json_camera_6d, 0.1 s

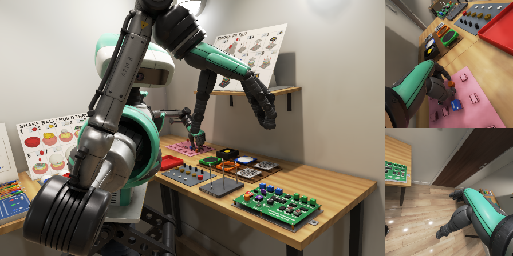R 63 -7 481, 9 97 21, 99 -10 4, 96, tips 15 -12 123, 21 106 124, 4 106 125, -13 107 122, -28 104 102. L 24 118 1611, 12 98 16, -55 -6 83, 13, tips 15 -27 124, 15 -67 125, 6 -44 74, -10 -40 66, -21 -39 60. Base. Camera 486, -9 -97 -21
{"right": {"position": [0.063, -0.007, 0.481], "rotation": [-0.060, -0.201, 0.978, 0.994, -0.098, 0.041], "gripper": 0.096, "thumb": [0.015, -0.012, 0.123], "index": [0.021, 0.106, 0.124], "middle": [0.004, 0.106, 0.125], "ring": [-0.013, 0.107, 0.122], "little": [-0.028, 0.104, 0.102]}, "left": {"position": [0.024, 0.118, 1.611], "rotation": [-0.823, 0.191, -0.535, -0.554, -0.065, 0.830], "gripper": 0.013, "thumb": [0.015, -0.027, 0.124], "index": [0.015, -0.067, 0.125], "middle": [0.006, -0.044, 0.074], "ring": [-0.010, -0.040, 0.066], "little": [-0.021, -0.039, 0.060]}, "base": [0.000, 0.000, 0.000]}

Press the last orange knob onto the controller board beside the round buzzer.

{"right": {"position": [0.063, -0.007, 0.481], "rotation": [-0.060, -0.201, 0.978, 0.994, -0.098, 0.041], "gripper": 0.096, "thumb": [0.015, -0.012, 0.123], "index": [0.021, 0.106, 0.124], "middle": [0.004, 0.106, 0.125], "ring": [-0.013, 0.107, 0.122], "little": [-0.028, 0.104, 0.102]}, "left": {"position": [0.024, 0.118, 1.611], "rotation": [-0.823, 0.191, -0.535, -0.554, -0.065, 0.830], "gripper": 0.006, "thumb": [0.015, -0.033, 0.124], "index": [0.015, -0.064, 0.125], "middle": [0.006, -0.044, 0.074], "ring": [-0.010, -0.040, 0.066], "little": [-0.021, -0.039, 0.059]}, "base": [0.000, 0.000, 0.000]}
